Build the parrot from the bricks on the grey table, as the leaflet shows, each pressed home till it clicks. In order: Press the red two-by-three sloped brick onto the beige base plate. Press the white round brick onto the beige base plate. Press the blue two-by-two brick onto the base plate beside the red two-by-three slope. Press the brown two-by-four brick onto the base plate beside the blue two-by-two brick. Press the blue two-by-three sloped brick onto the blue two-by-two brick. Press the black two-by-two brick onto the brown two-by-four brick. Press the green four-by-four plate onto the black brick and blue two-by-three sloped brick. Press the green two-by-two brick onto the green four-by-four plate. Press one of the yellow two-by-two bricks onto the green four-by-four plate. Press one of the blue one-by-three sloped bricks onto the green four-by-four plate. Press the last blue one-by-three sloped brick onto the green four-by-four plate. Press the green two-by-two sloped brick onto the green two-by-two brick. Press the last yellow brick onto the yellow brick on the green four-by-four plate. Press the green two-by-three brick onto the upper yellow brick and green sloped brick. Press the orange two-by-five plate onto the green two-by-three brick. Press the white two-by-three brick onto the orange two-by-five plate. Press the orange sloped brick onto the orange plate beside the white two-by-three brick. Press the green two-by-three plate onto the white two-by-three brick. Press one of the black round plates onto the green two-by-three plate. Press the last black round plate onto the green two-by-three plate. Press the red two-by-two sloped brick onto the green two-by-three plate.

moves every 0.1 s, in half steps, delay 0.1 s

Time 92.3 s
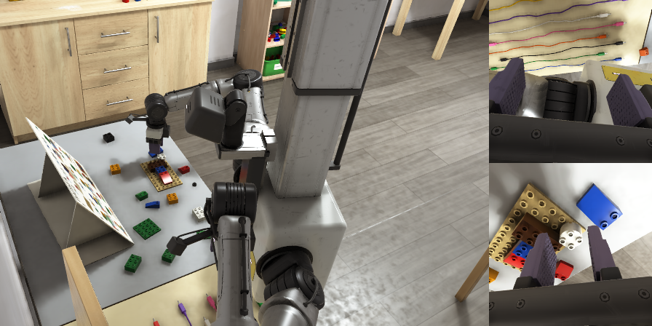C540 R455783591500600500491500600039e534717604 L517693390500600499481501598094e525677315

R490524536502424499500e489500500
R494522522503442501500e489502500
R497518510500462500500
R500512504500480500500
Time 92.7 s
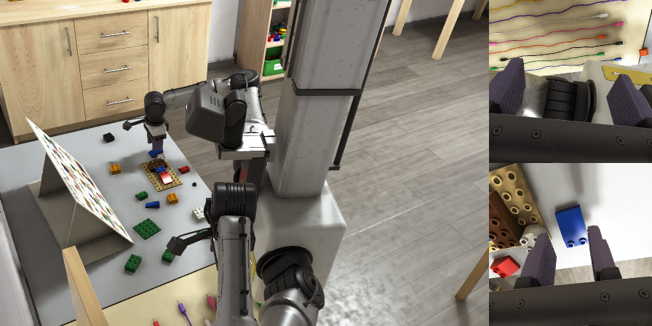C540 R454787598500600500445500584039e532717604 L517693390500600500481500598094e525677315

hold
R500500500
hold
R500502500
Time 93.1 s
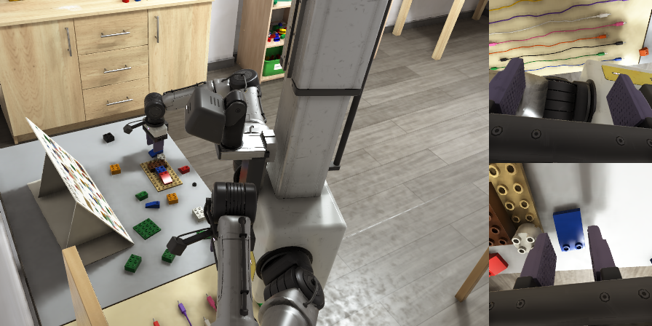C540 R454788598500600500441500580039e531717604 L517693390500600499481500598094e525677315

R503512501
R504522500
R503528501
R500526500500500500461
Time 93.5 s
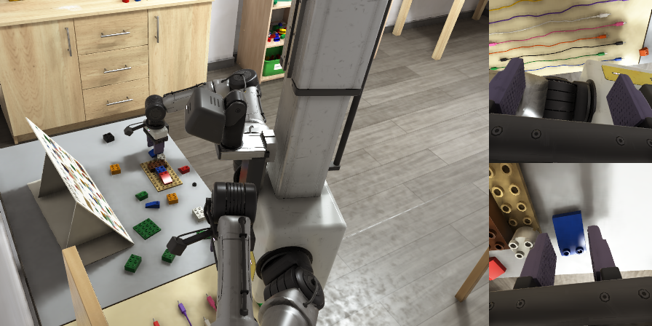C540 R454792598500600500441500581039e531717603 L517693390500600499481501598094e525677315

R500520500
R500512500
hold
hold
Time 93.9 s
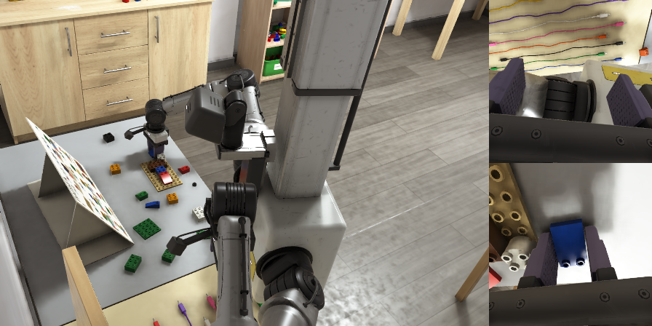C540 R454795598500600500441500581031e530717603 L517693390500600499481501598094e525677315

hold
R500470500
R500442496500496500500
R504438483500470500500
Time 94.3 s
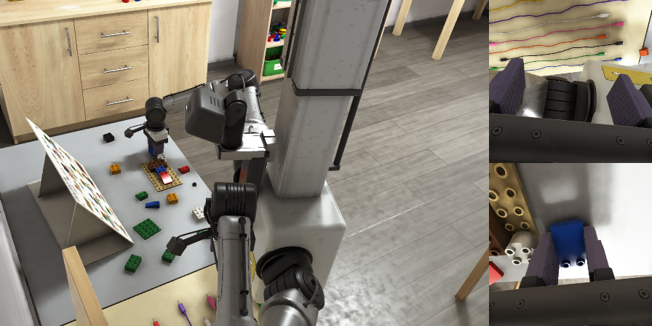C540 R454789598500600500440500580031e532717604 L517693390500600499481501598094e525677315

R511452468500438500500e522500502
R517466446500416500500e520502501
R522476429500404500500e515500500
R525484421499400498500e511498500
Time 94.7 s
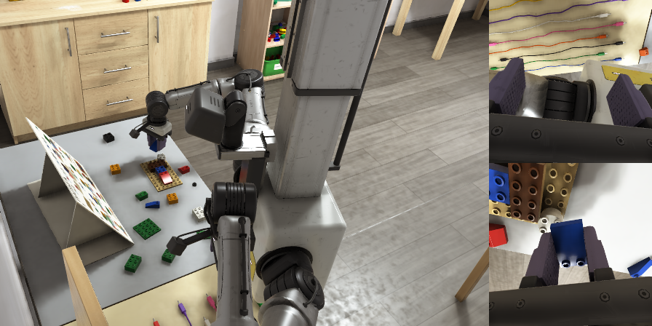C540 R458781588500600501407499535031e536717604 L517693390500600499481501598094e525677315

R524490424499400498500e504498500
R522496429500406500500e502498499
R520502436498416501500e496498500
R517510450497432499500e494500500
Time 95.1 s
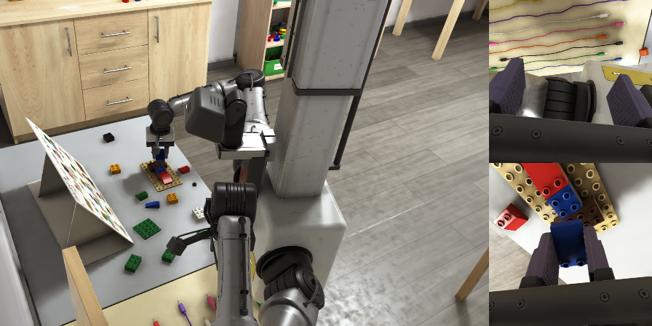C540 R462780572500600500405500468031e536716604 L517693390500600499481501598094e525677315

R510516466499450498500
R504520483500472500500
R502520495
R503518501
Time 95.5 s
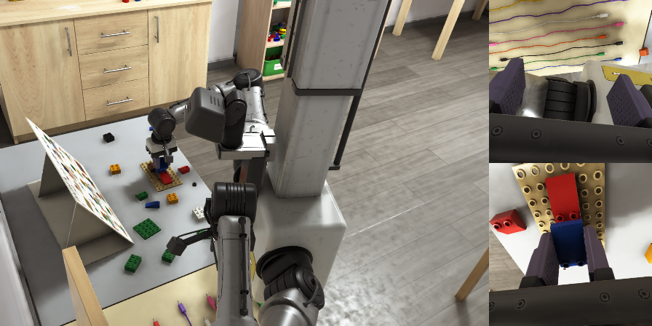C540 R464783568500600500416500446031e534716604 L517693390500600499481501598094e525677315

R501516502
R498512501
R497508499
R500504500
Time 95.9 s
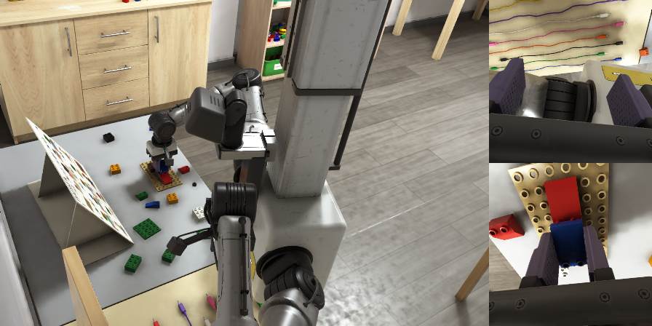C540 R464786568500600500416500447031e533716604 L517693390500600499481501598094e525677315

hold
hold
hold
R500502500
R500506500
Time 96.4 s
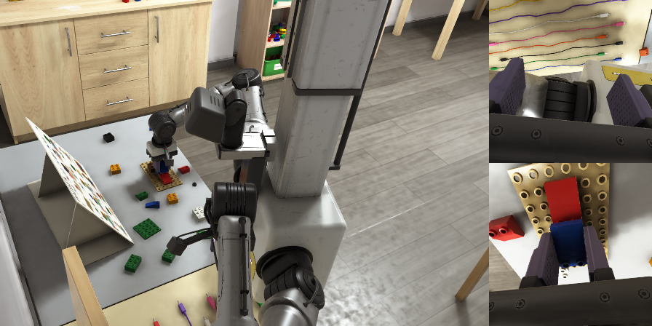C540 R464786568500600500415500447031e534716604 L517693390500600499481501598094e525677315

R500508500
R500508500
R500512500
R500516500
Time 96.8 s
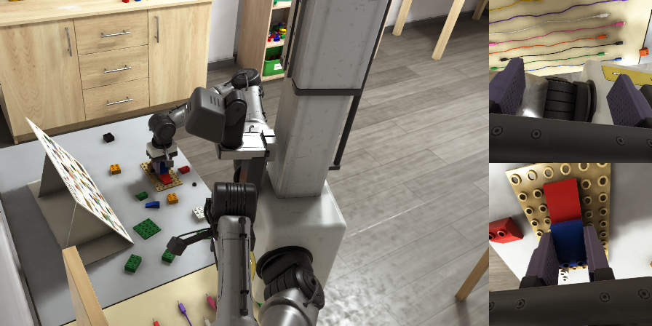C540 R464788568500600500415500447031e533716604 L517693390500600499481500598094e525677315

R500520500
R500522500
R500520500
hold
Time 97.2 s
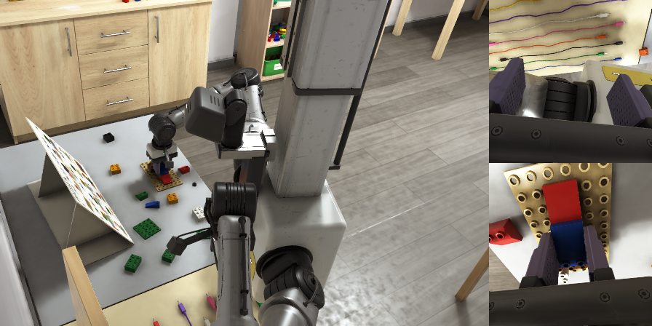C540 R464788568500600500415500447031e533716604 L517693391500600500481500598094e525677315

hold
R500510500500500500511
R500504500
R500502500
hold
R500500500
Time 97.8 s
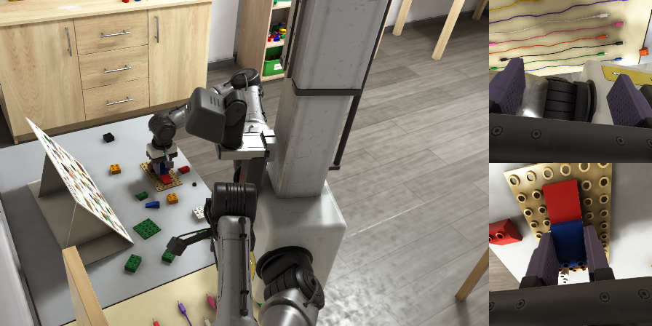C540 R464789568500600500415500447038e533716604 L517693390500600500481500598094e525677315

hold
hold
hold
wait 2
R500480500
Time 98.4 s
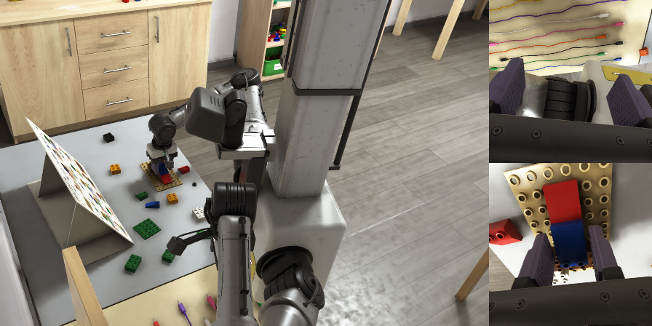C540 R464788568500600500415500447042e533716604 L517693390500600499481501598094e525677315

R495460504500500500504
R474458521500498500500
R446466543500496500500
R421478561500494500500
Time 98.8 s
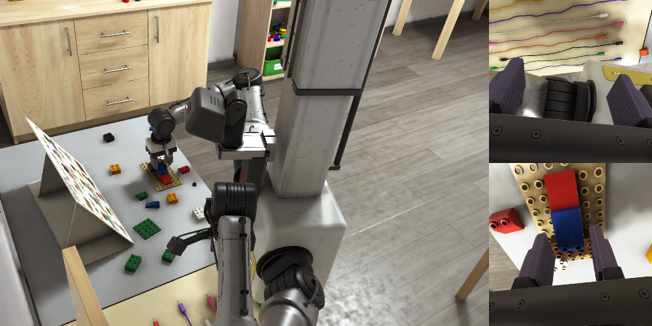C540 R461782571500600500416500446043e532716604 L517693390500600499481501598094e525677315

R408488573500492500500
R404496578500492500500
R402502579500494500500
R402506579502494499500
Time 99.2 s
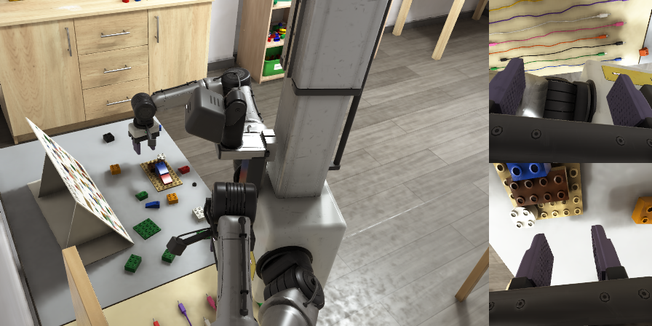C540 R441779586500600499419500441046e518717602 L517693390500600500481500598094e525677315

R401508577503492501500
R403514577501492502500
R406520578501494502500e398512465
R412524571503494501500
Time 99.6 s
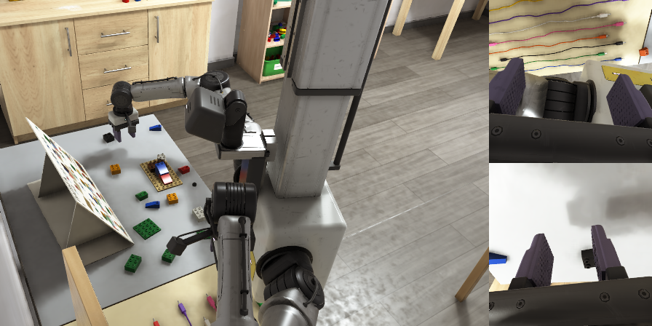C540 R421781603500600499422500437046e498720596 L517693390500600499481500598094e525677315

R422522563503494501500
R446528543503496501500
R467528526503496501500
R486520514
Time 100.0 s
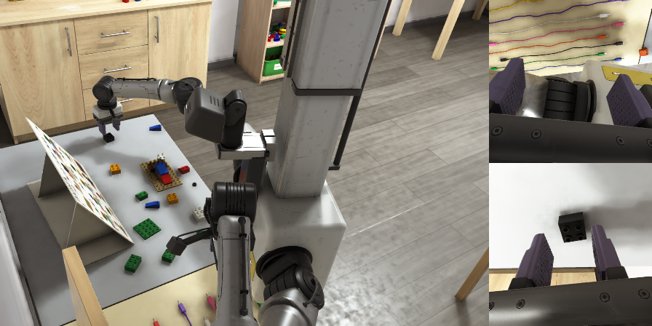C540 R407786614500600499424499435046e481724586 L517693390500600499481501598094e525677315

hold
hold
hold
R500512500
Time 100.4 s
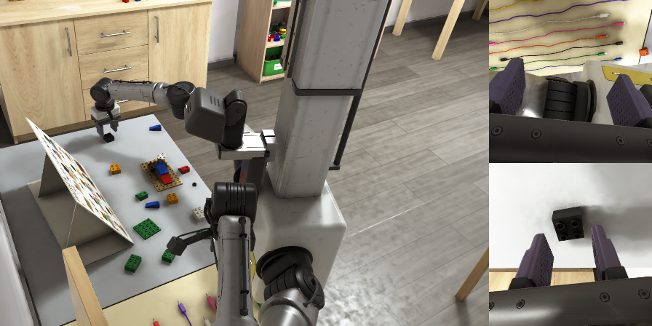C540 R406788615500600500425500434046e480725585 L517693390500600499481500598094e525677315

R500524500
R500528500
R500526500500500500460
R500520500500500500460
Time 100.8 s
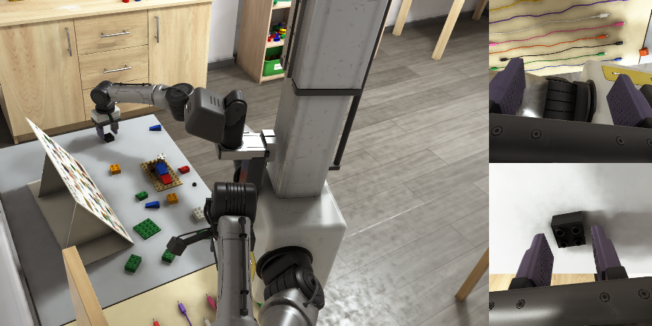C540 R406792615500600500425500434046e479727584 L517693390500600499481501598094e525677315

R500512500500500500460
R500504500
hold
hold
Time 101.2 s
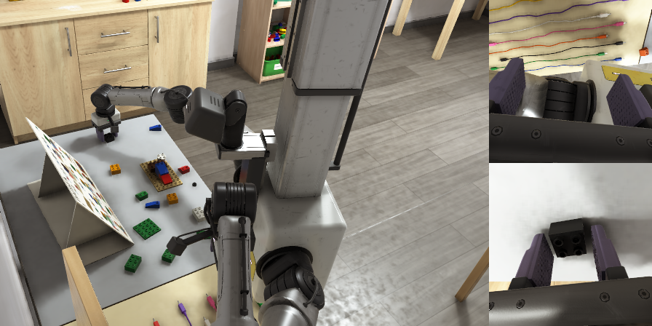C540 R406795615500600500425500434046e478728584 L517693390500600499481501598094e525677315

hold
hold
R500500500500500500460
hold
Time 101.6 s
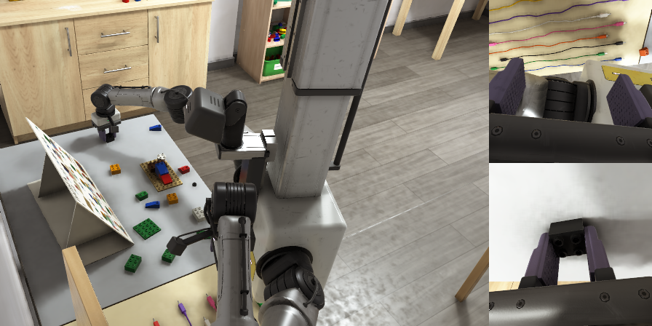C540 R406795615500600500425500434031e478728584 L517693390500600499481501598094e525677315

hold
R500486500
R504470499
R524458484500504500500
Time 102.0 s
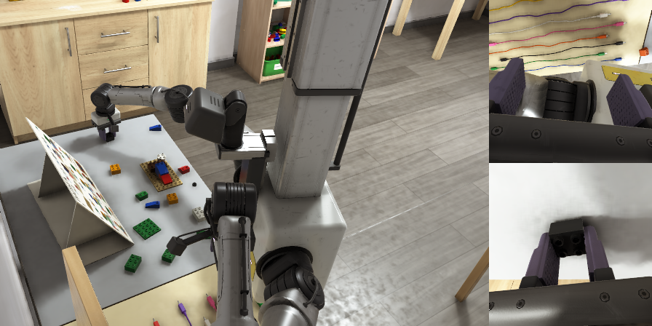C540 R406792615500600500425500434031e479726585 L517693390500600499481501598094e525677315

R547454467500506500500
R573456452500506500500
R588462440499508498500
R598468432497508499500
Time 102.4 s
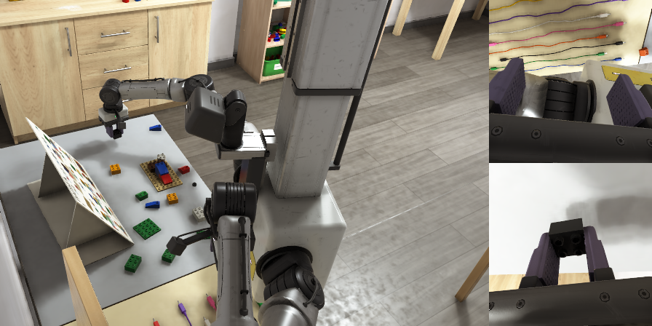C540 R419783606500600501422500438031e499720596 L517693390500600500481500598094e525677315

R599472429497508499500
R601474428497508499500
R603478428499508498500e592492520
R597484430499508498500e583496515
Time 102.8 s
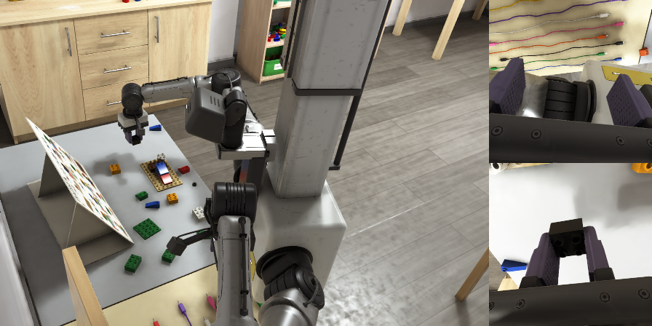C540 R440777591499600501418500442031e520717602 L517693390500600500481500598094e525677315

R587488438499508498500e573498510
R570496449497506499500e556496506
R552506462497504499500e538498504
R530516478
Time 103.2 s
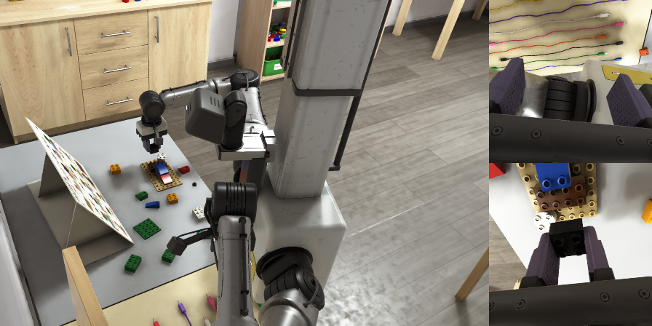C540 R456776580500600500416500446031e533717604 L517693390500600499481501598094e525677315

R512520491500502500500
R502518499
R498514501
R500512500
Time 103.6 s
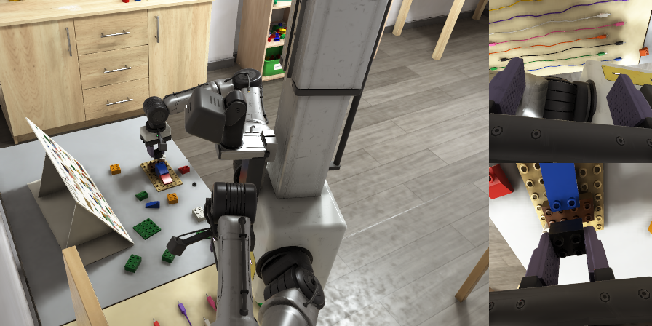C540 R457780579500600500415500447031e533717604 L517693390500600499481501598094e525677315

R500510500
R500506500
hold
hold
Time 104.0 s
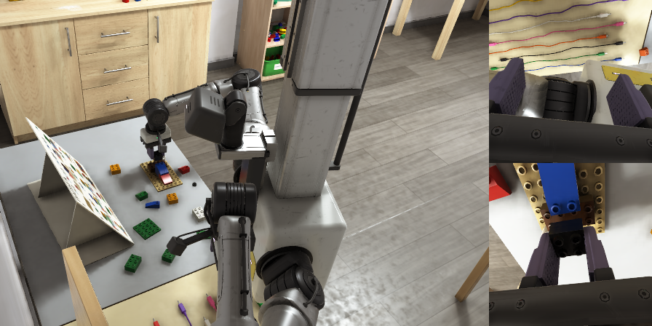C540 R457781579500600500415500447031e533717604 L517693390500600499481501598094e525677315

R500512500
R502524499
R502524499
R501518497
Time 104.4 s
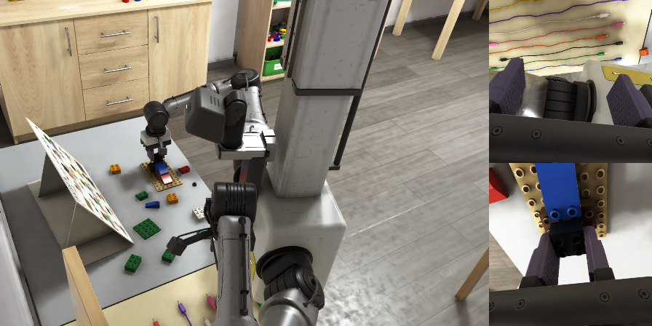C540 R457785578500600500415500447031e532717604 L517693390500600499481501598094e525677315

R502514499
R502510499
R500508500
R500508500
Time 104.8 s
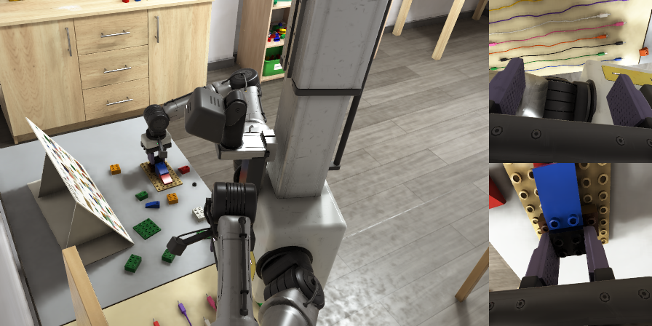C540 R458787578500600500415500447031e531717604 L517693390500600499481501598094e525677315

R500510500
R500512500
R500516500
R500518500
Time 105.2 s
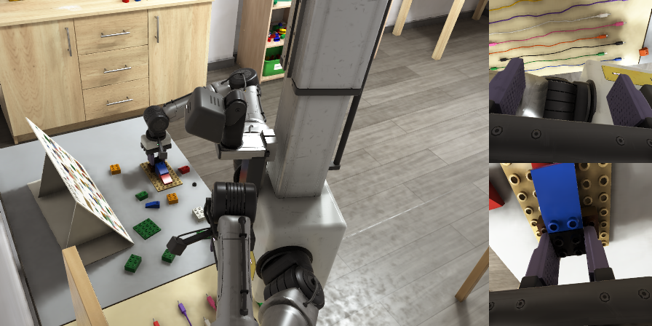C540 R458788578500600500415500447031e531716603 L517693390500600500481500598094e525677315

R500516500
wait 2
R500508500500500500511
R500502500
hold
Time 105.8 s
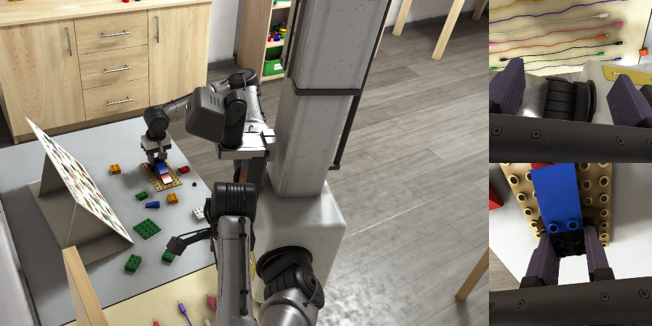C540 R457788578500600500415500447031e531717603 L517693390500600500481500598094e525677315

R500500500
hold
hold
hold
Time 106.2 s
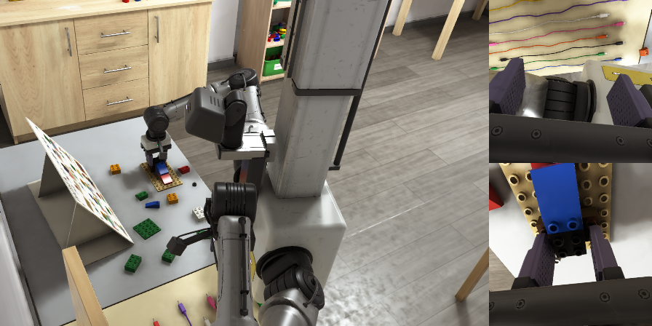C540 R458788578500600500415500447042e531716603 L517693390500600499481501598094e525677315

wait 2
R500474500500500500536
R500442500
R500408500e522502502
R500384500e520508503
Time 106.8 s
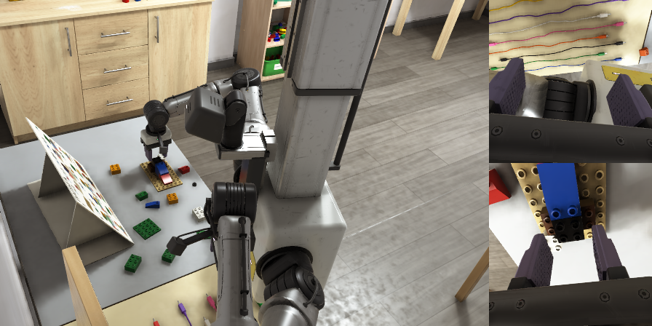C540 R458777578500600500415500447056e534716604 L517693390500600499481501598094e525677315

R500372500
R500372500
R500384500
R500406500
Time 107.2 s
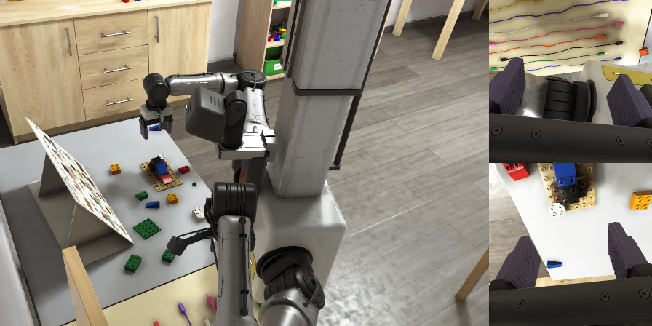C540 R458751578500600500415500447078e535716604 L517693390500600500481500598094e525677315

R500462500
R499512498
R499526498
hold
